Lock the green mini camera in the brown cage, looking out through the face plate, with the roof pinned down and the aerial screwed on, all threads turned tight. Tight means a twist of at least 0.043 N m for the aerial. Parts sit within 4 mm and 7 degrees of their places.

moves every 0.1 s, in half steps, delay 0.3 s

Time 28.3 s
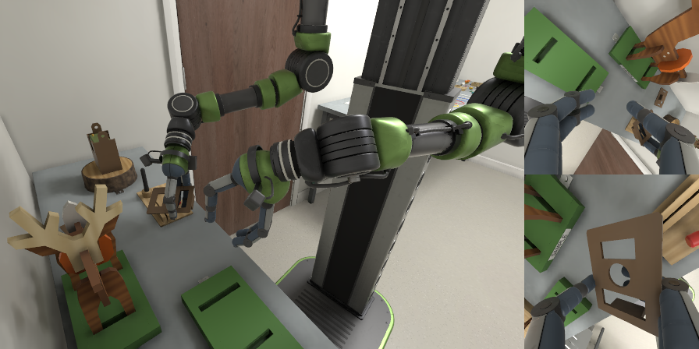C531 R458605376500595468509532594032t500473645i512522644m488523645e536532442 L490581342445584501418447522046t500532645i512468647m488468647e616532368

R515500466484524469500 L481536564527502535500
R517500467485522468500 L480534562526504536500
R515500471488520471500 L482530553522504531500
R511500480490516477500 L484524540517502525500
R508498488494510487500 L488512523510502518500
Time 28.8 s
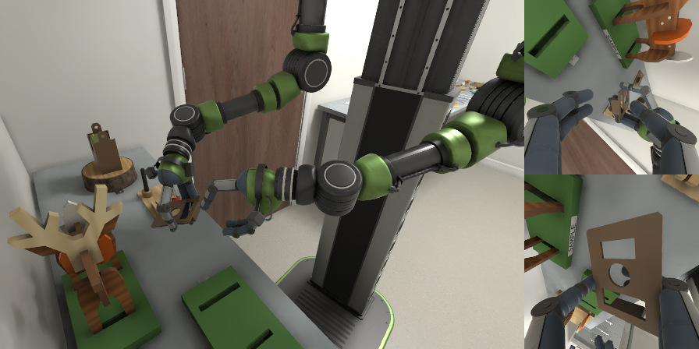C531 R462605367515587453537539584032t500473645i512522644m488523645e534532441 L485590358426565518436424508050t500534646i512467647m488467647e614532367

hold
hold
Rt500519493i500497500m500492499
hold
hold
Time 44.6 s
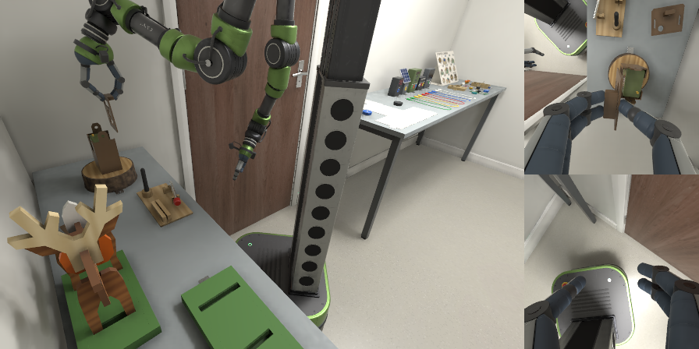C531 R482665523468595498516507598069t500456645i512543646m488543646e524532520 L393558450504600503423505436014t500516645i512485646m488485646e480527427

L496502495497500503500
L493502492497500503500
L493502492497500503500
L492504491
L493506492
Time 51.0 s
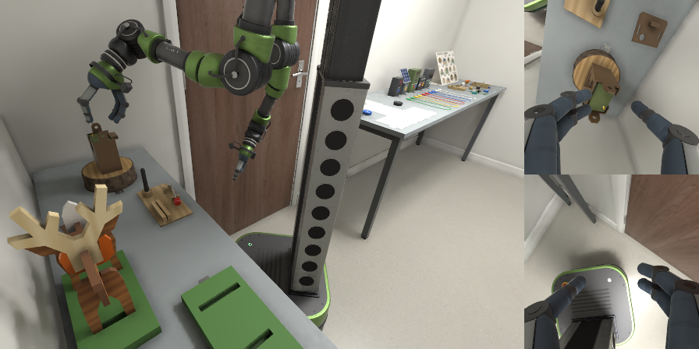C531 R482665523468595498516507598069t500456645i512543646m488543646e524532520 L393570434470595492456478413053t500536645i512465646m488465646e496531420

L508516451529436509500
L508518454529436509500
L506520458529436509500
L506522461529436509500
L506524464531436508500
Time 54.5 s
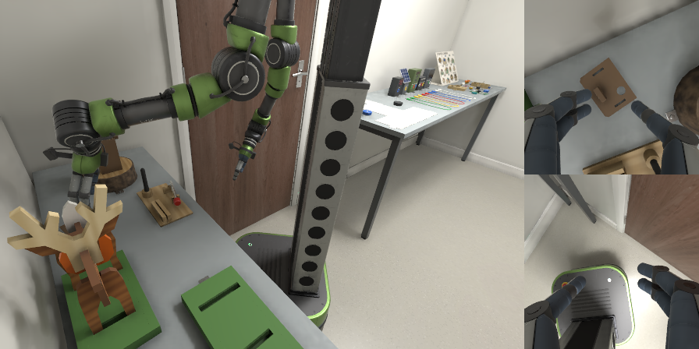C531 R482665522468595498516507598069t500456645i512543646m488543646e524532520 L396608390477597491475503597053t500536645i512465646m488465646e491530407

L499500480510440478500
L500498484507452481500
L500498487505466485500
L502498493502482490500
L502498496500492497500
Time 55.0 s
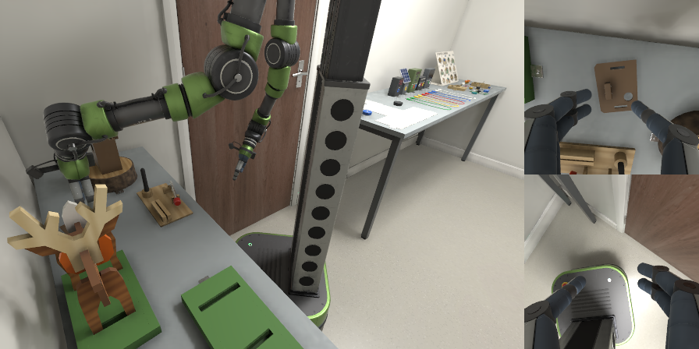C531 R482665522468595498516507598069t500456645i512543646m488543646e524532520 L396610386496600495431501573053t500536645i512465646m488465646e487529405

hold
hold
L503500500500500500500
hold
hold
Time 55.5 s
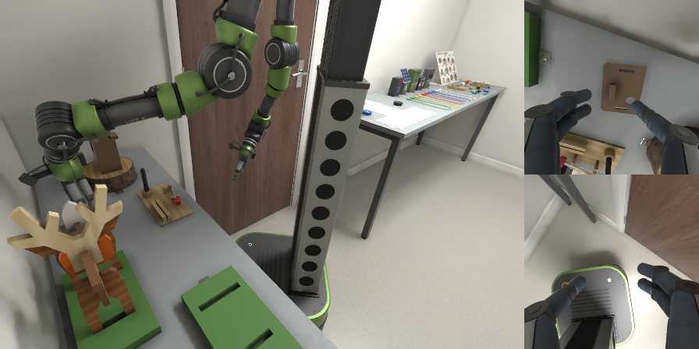C531 R482665522468595498516507598069t500456645i512543646m488543646e524532520 L396610384504600497421505561053t500536645i512465646m488465646e485529405

L501518504t500496500i500504500m500504500
L504536507t500495500m500505500
L504548507500502500500t500495500i500504500
L503546503t500495500i500504500m500505500
L503542500t500495500i500504500m500505500
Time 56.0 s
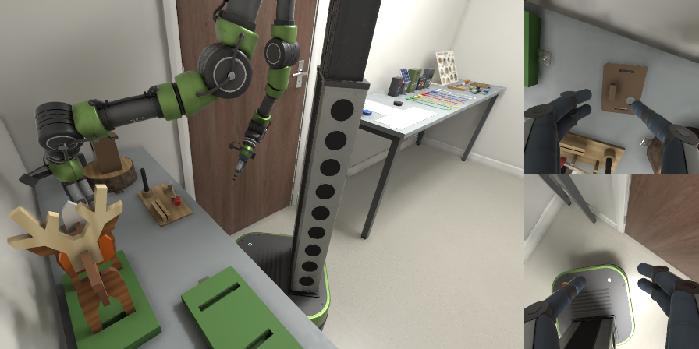C531 R482665522468595498516507598069t500456645i512543646m488543646e524532520 L396612384504600497421505561050t500534645i512467646m488467646e484528404

L504536499t500495500i500504500m500505500
L504522499498500501500t500495500i500504500m500505500
Lt500495500i500504500m500504500
Lt500495500i500504500m500504500
Lt500495500i500504500m500504500
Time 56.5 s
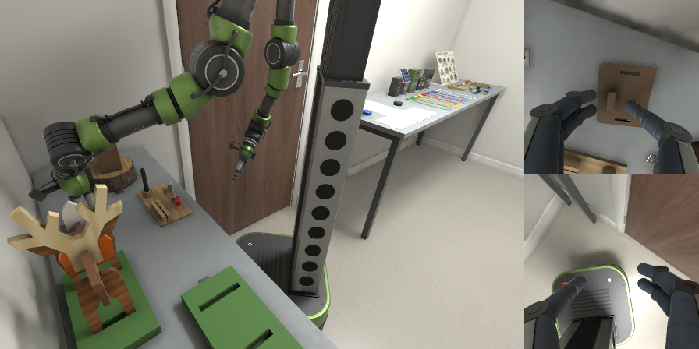C531 R482665522468595498516507598069t500456645i512543646m488543646e524532520 L396621385504600497421505562037t500527645i512472646m488473646e481527403

Lt500495500i500504500m500504500
Lt500495500i500504500m500504500
Lt500495500i500504500m500504500
Lt500495500i500504500m500504500
Lt500495500i500504500m500504500
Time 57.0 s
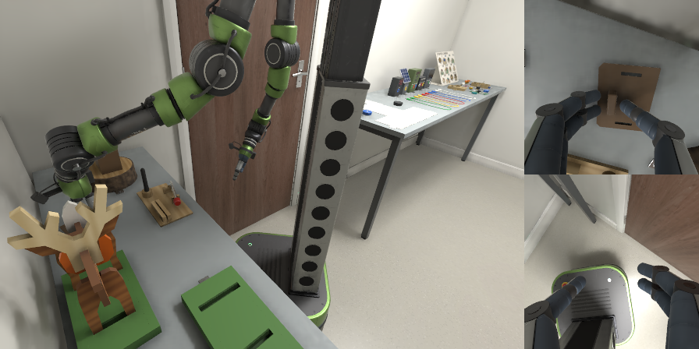C531 R482665522468595498516507598069t500456645i512543646m488543646e524532520 L396622385504600496421505562024t500519645i512478646m488479646e481527403

Lt500495500i500504500m500504500
Lt500501500i500504500m500504500
Lt500502500i500504501m500505500
Li500504501m500499500
L501500502i500505500
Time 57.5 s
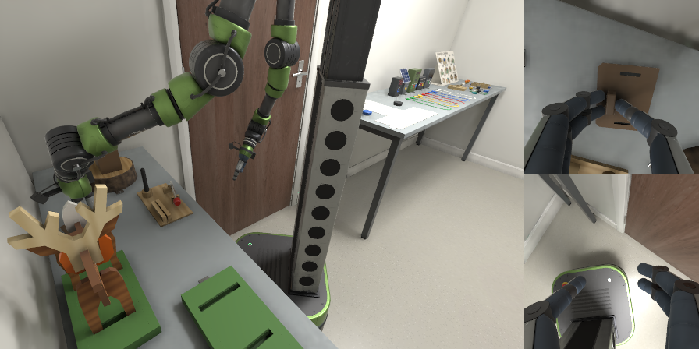C531 R482665522468595498516507598069t500456645i512543646m488543646e524532520 L396622385504600496421505562011t500512646i512484646m488485647e481527403

Li500506500m500498500
Lt500493497i500505498m500506498
Lt500483492i500511494m500514495
Lt500475487i500518491m500520492
Lt500475487i500519491m500519492
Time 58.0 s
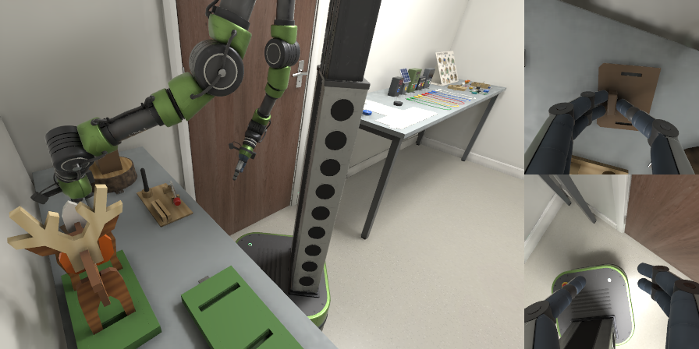C531 R482665522468595498516507598069t500456645i512543646m488543646e524532520 L396622385504600496421505562011t500515646i512488647m488485647e480527403

Li500519491
L503494500t500477488
L504478502500506503500
L505460506498516507500
L509452513496534511500
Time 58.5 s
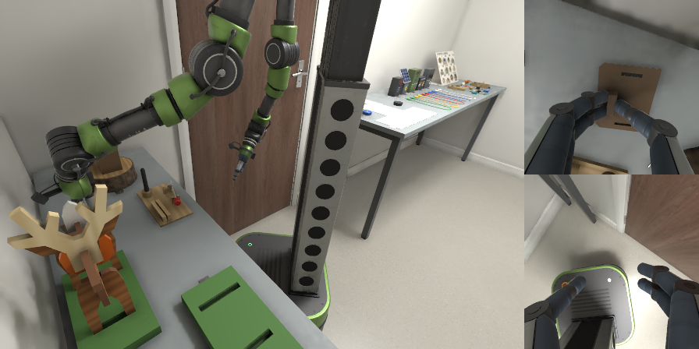C531 R482665522468595498516507598069t500456645i512543646m488543646e524532520 L396623385504600496421505562006t500512644i512489646m488489646e480527403

L516454518493550517500
L515458521492562518500
L514462519490566519500
L510464518489568518500
L509466516487570516500
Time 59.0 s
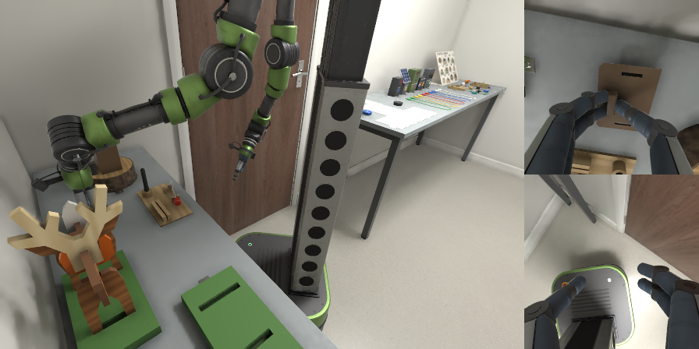C531 R482665522468595498516507598069t500456645i512543646m488543646e524532520 L398615387495600493437502578006t500512644i512489646m488489646e489530406

L507468515485570513500
L505470515484570512500
L505470515482568510500
L503470513479568510500
L503470513478568508500
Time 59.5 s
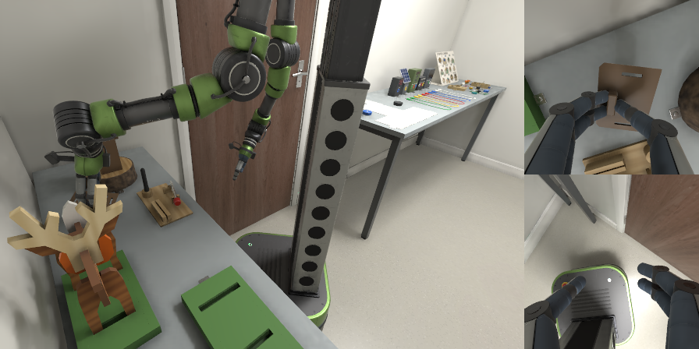C531 R482665522468595498516507598069t500456645i512543646m488543646e524532520 L399608390480597491480505598006t500512644i512489646m488489646e492531407

L500470513478568508500
L499470514477568507500m500519491
L498470513476566505500
L498470513474566504500
L496470511474566504500
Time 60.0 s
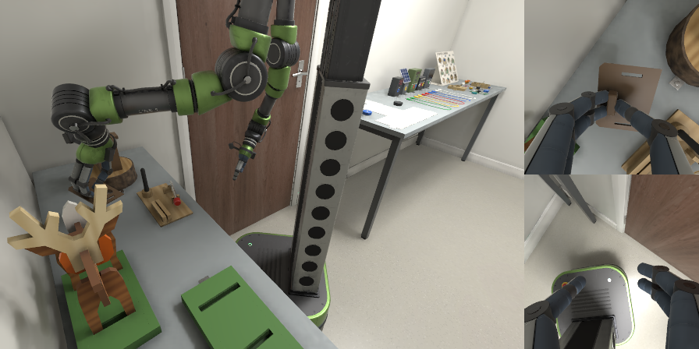C531 R482665522468595498516507598069t500456645i512543646m488543646e524532520 L399601394466593490536523590006t500512644i512489646m488489646e493531409

L495470512473566502500
L495470512471566504500
L493472514470566502500
L495472515472566501500
L493470517470566499500
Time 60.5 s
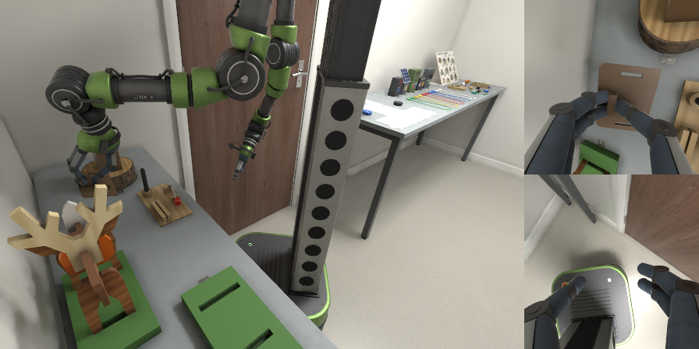C531 R482665522468595498516507598069t500456645i512543646m488543646e524532520 L398595396458590491574540554006t500512644i512489646m488489646e492531410

L492470515470564499500
L490470516469564498500
L492470518469564498500
L491470521468566496500
L491470521468566496500
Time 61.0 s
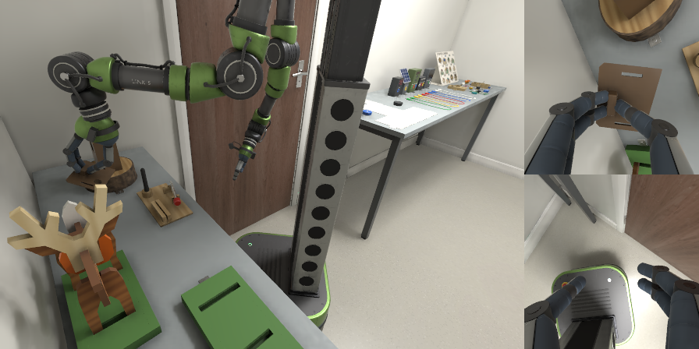C531 R482665522468595498516507598069t500456645i512543646m488543646e524532520 L396589399453588494588547507006t500512644i512489646m488489646e492531412

L490470522469564495500
L490470525469564495500t500478488m500520490
L490470525471564494500
L489470528472566492500
L491470529472566492500
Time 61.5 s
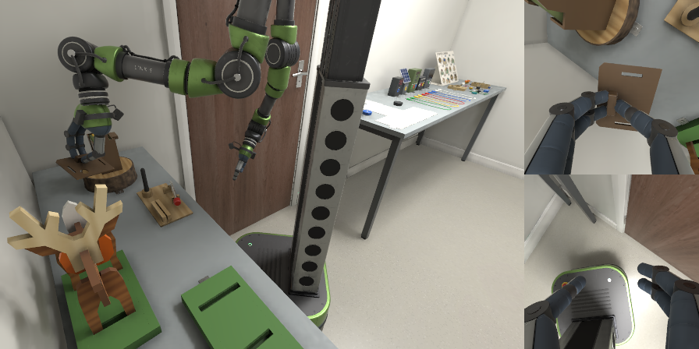C531 R482665523468595498516507598069t500456645i512543646m488543646e524532520 L393583404453588496576538447006t500512644i512489646m488489646e492531415

L491470532472566489500
L490470535472566489500
L489470536474566488500
L490470540477566488500
L490472543478568487500
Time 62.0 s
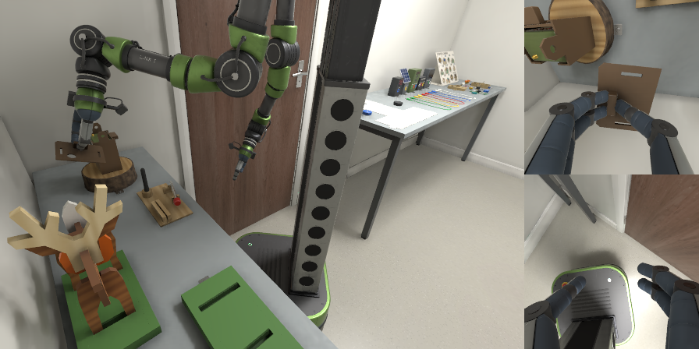C531 R482665523468595498516507598069t500456645i512543646m488543646e524532520 L391577410458591500545520413006t500512644i512489646m488489646e492531416

L492472546481568484500
L493472551482568482500
L495474555483566480500
L494476561485566479500
L497480566489566478500
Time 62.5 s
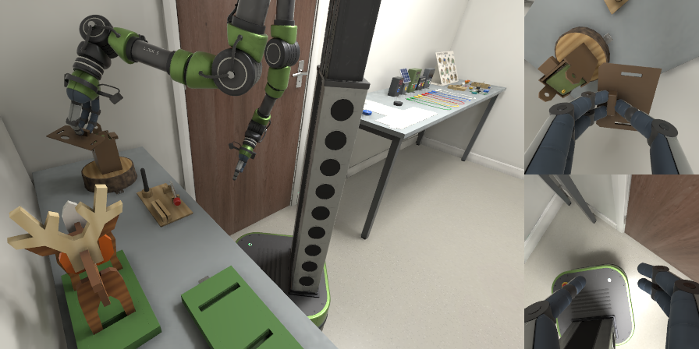C531 R482665523468595498516507598069t500456645i512543646m488543646e524532520 L388571419468595503495501400006t500512644i512489646m488489646e491530418

L496484572492566475500
L500496577494564471500
L501510578495558470500
L504524563498544476500
L504532541500526484500
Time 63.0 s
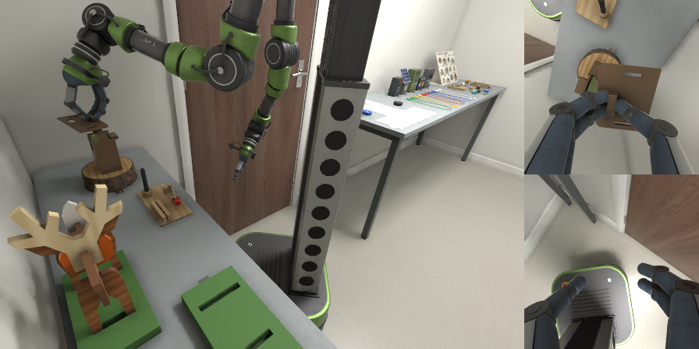C531 R482665523468595498516507598069t500456645i512543646m488543646e524532520 L387567433486599504446496416006t500512644i512489646m488489646e486529422

L506526519500512494500
hold
hold
L502498499
hold
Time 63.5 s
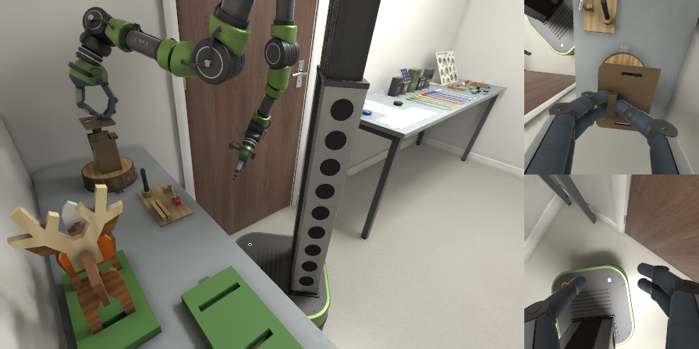C531 R482665523468595498516507598069t500456645i512543646m488543646e524532520 L388572446504600503423505437006t500512644i512489646m488489646e480527425

hold
L500500500
L501504502
L501506502500498500500t500479489m500520489
L501508502
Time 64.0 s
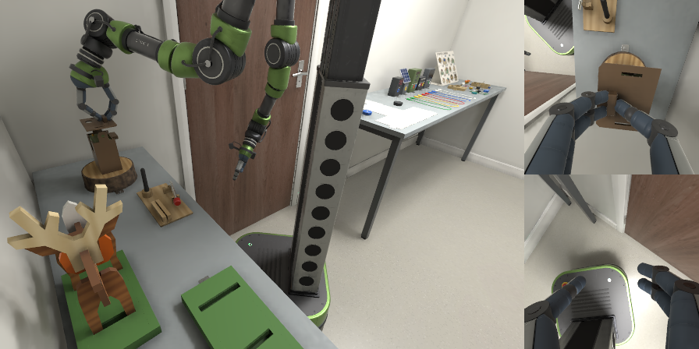C531 R482665523468595498516507598069t500456645i512543646m488543646e524532520 L388573446504600503423505437006t500512644i512489646m488489646e480527425

L500508503
L500508503
L501506502
L502504499
L505502496
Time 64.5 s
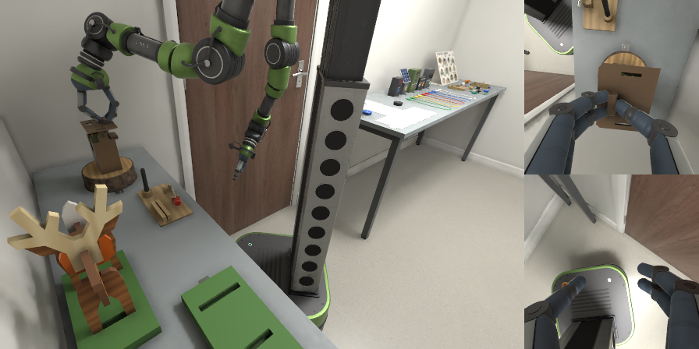C531 R482665523468595498516507598069t500456645i512543646m488543646e524532520 L387575446504600503423505436006t500512644i512489646m488489645e479527426

hold
L506500495
L506500495
hold
L502498499
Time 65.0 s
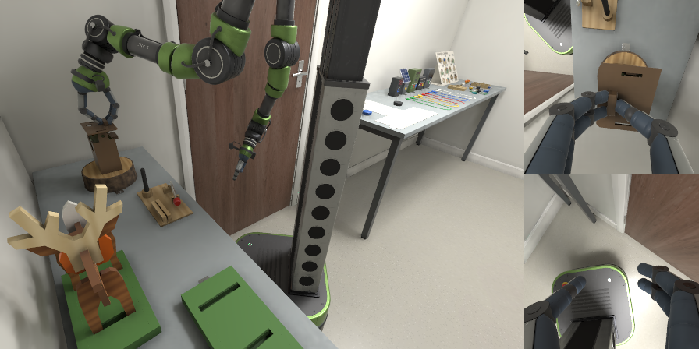C531 R482665523468595498516507598069t500456645i512543646m488543646e524532520 L388576446504600503423505436006t500512644i512489646m488489645e480527426

L501502502
L501504502
L501508502
L502510499
L502510499
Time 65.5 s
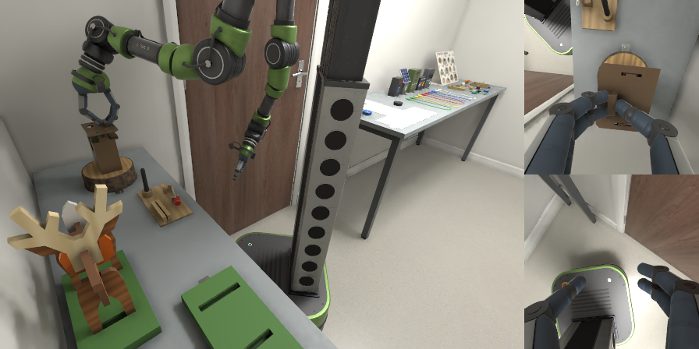C531 R482665523468595498516507598069t500456645i512543646m488543646e524532520 L388577446504600503423505436006t500512644i512489646m488489645e480527425

L502510499
L503512500
L503512500
L503512500
L502512499
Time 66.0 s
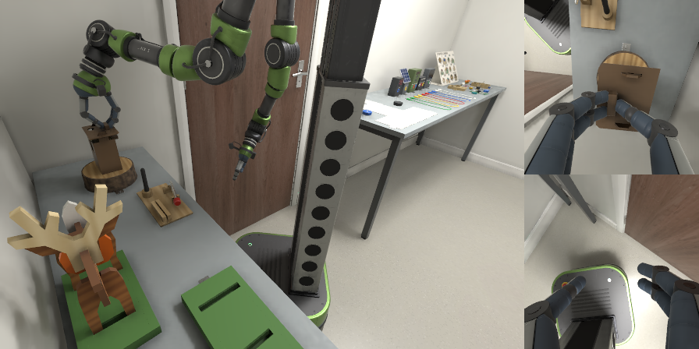C531 R482665523468595498516507598069t500456645i512543646m488543646e524532520 L388579446504600503423505436006t500512644i512489646m488489645e480527425

L502512499
L502510499
hold
hold
L502500499
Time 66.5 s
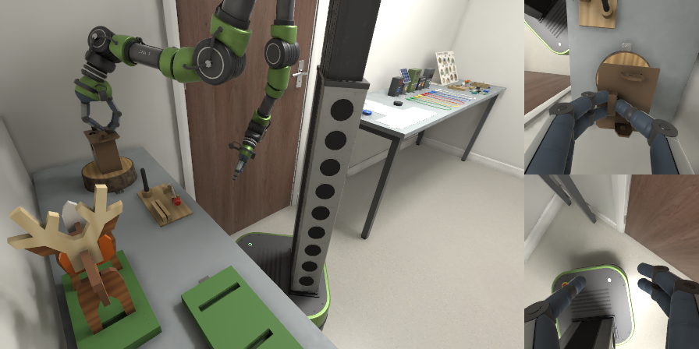C531 R482665523468595498516507598069t500456645i512543646m488543646e524532520 L388583446504600503423505436006t500512644i512489646m488489645e480527425

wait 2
L502500499502500499500t500488495i500511495m500512495
Lt500499500i500501500m500501500
Lt500501500i500499500m500499500
L503500500500502500500t500502500i500498500m500498500
Lt500503500i500497500m500497500
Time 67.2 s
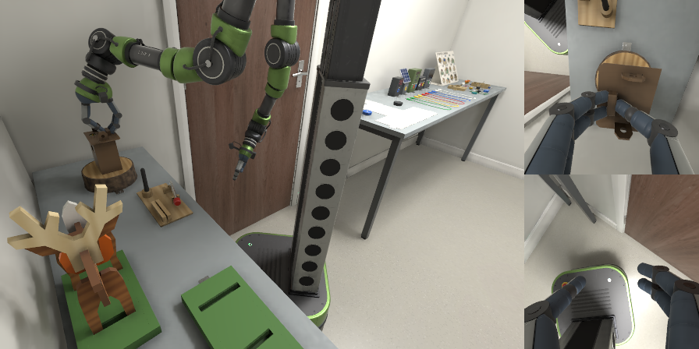C531 R482665523468595498516507598069t500456645i512543646m488543646e524532520 L388583446504600504423506436007t500512644i512489646m488489645e480527425

L503496500t500507500i500492500m500493500
L502474499501498502500t500518500i500484500m500484501
L505452496501498504500t500524500i500478500m500478501
L521436479499500517500t500517500
L543436458498502531500
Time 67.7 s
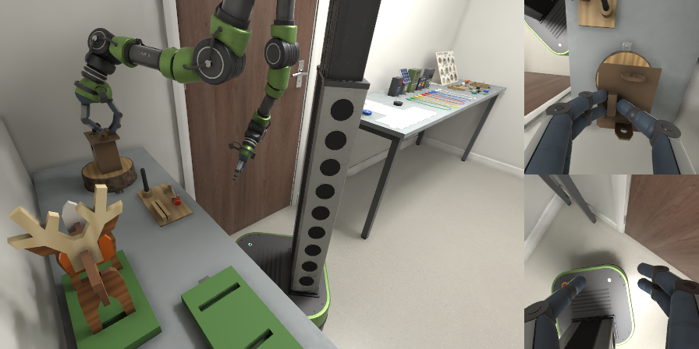C531 R482665523468595498516507598069t500456645i512543646m488543646e524532520 L388583446505600504423506437015t500517645i512484647m488484646e480527425

L569460433498502544500
L587488417498502549500
L596520415499502538500
L595540418500502524500
L590558427501502504500
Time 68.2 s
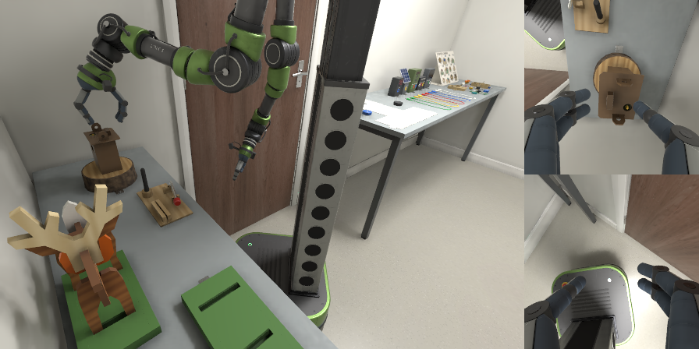C531 R482665523468595498516507598069t500456645i512543646m488543646e524532520 L393572440488599503423493437058t500538645i512463647m488463647e494531420

L586568434504504489500
L584574441505508472500
L584578444507512459500
L585578445509518450500
L585576445511522446500
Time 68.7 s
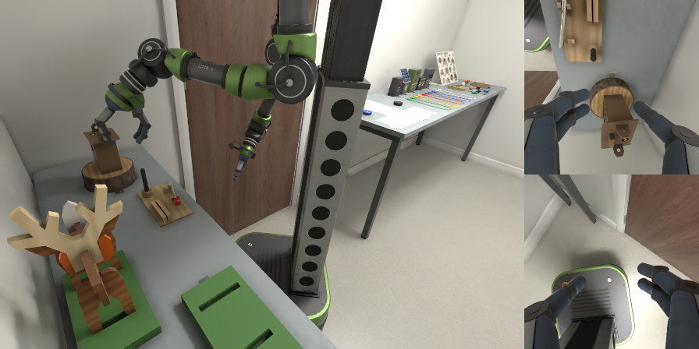C531 R482665522468595498516507598069t500456645i512543646m488543646e524532520 L413581422474596504424482438059t500539645i512463647m488463647e525531411

L582572448513526444500
L576568450515526447500
L564554461514522459500
L546540474511518472500
L528522486505510485500
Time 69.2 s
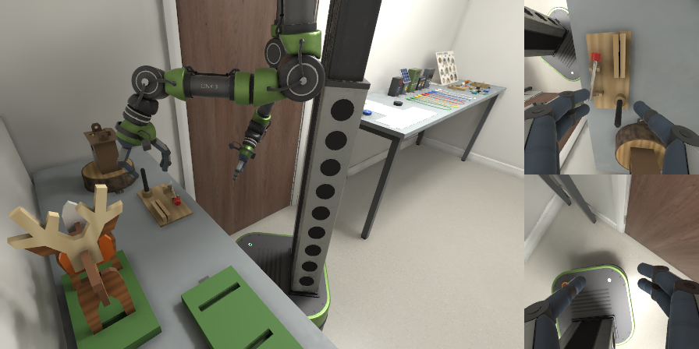C531 R482665523468595498516507598069t500456645i512543646m488543646e524532520 L432599410512599513415517449059t500539645i512463647m488463647e526531415

hold
hold
hold
hold
hold
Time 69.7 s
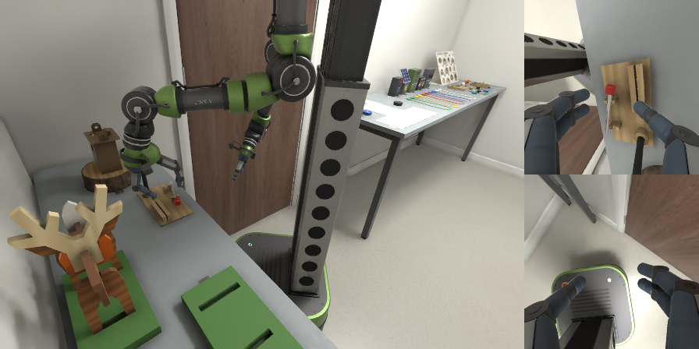C531 R482665523468595498516507598069t500456645i512543646m488543646e524532520 L442607404534592517416538461059t500539645i512463647m488463647e521532416

hold
L500500500
hold
L500500500
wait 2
L508518501501500502500t500495500i500505500m500505500
L515538503503500503500
L521548506t500495500i500505500m500505500
L519546507503500503500t500495500i500505500m500505500
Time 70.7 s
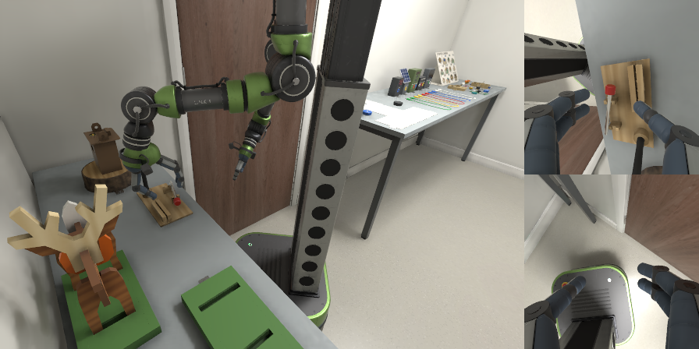C531 R482665523468595498516507598069t500456645i512543646m488543646e524532520 L442608404534593517416538461057t500538645i512463647m488463647e521532416

L517540507i500505500m500505500
L514534507t500496500i500505500m500505500
L518530508t500497501i500505500m500505500
Lt500499502i500505500m500505500
L512520505t500500503i500505500m500505500
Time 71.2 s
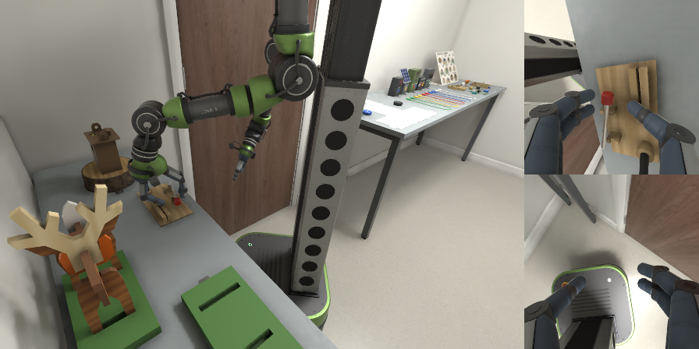C531 R482665522468595498516507598069t500456645i512543646m488543646e524532521 L444616405531594518415535462039t500527643i512471647m488471647e523531416

Lt500500502i500505500m500505500
Lt500499502i500505500m500505500
Lt500498501i500505500m500505500
Lt500498501i500505500m500505500
Lt500497501i500505500m500505500
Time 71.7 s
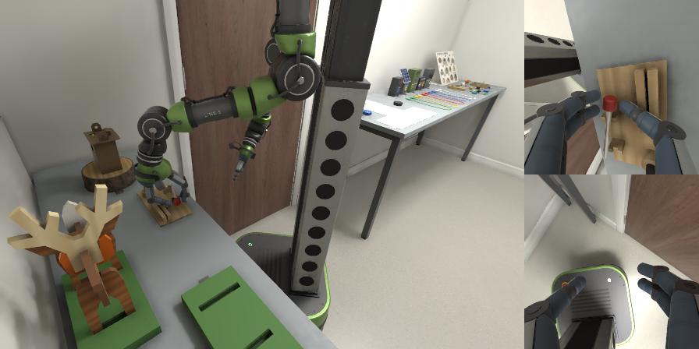C531 R482665523468595498516507598069t500456645i512543646m488543646e524532520 L446619406532593518415536462023t500518644i512478647m488478647e524532417

Lt500497501i500505500m500505500
Lt500496501i500505500m500500499
Lt500495498i500504498m500505498
Lt500486493i500511495m500513495
Lt500482490i500514493m500516494
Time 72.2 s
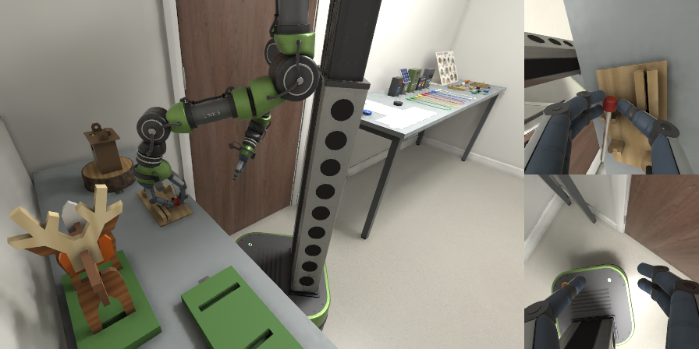C531 R482665523468595498516507598069t500456645i512543646m488543646e524532520 L446619406532593518415537462015t500515646i512483647m488483647e523532416

Lt500484492i500514495
Lt500484493i500515495
L502494499t500484492i500515494m500515494
L500476500t500483492i500516494
L496450501500500503500m500515494
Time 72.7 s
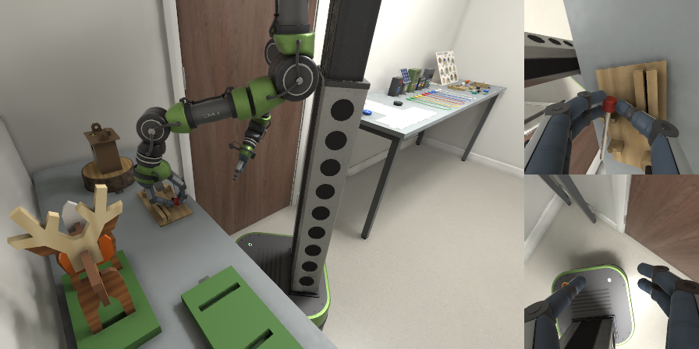C531 R482665523468595498516507598069t500456645i512543646m488543646e524532520 L446619406532593519415537462011t500513644i512484646m488484646e523532416

L478424505496502511500t500483492i500517493
L461408510494504521500
L441402511486504530500t500482491i500518492m500515494
L430402510483498536500t500479489i500520491m500517493
L419408507477488541500t500478488i500521490m500518492
